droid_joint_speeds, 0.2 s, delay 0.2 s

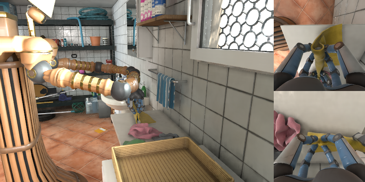R joints 31 78 -89 100 77 -93 27, 677 -67 94, 2 0 -100, 75 66 1, 23, tips 0 -20 178, 21 0 178, 0 22 178, -22 0 178. L joints 32 80 -90 98 79 -91 -73, 691 79 92, 2 0 -100, 76 66 1, 26, tips 0 20 176, 19 -2 175, 4 -26 178, -22 6 176. Torso joints 278. Base. Camera 264 -1393 611, 29 92 -25, 95 -31 -1

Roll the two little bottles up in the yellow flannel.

[0.07, -0.01, -0.09, 0.24, -0.37, 0.11, 0.18, 0.89, 0.000, 0.000, 0.000, 0.000, 0.000, 0.000, 0.000, 0.000, 0.000, 0.000, 0.000, 0.000, 0.08, -0.02, -0.07, 0.22, -0.32, 0.13, 0.16, 0.94, 0.000, 0.000, 0.000, 0.000, 0.000, 0.000, 0.000, 0.000, 0.000, 0.000, 0.000, 0.000, 0.000, 0.000, 0.000, 0.00]
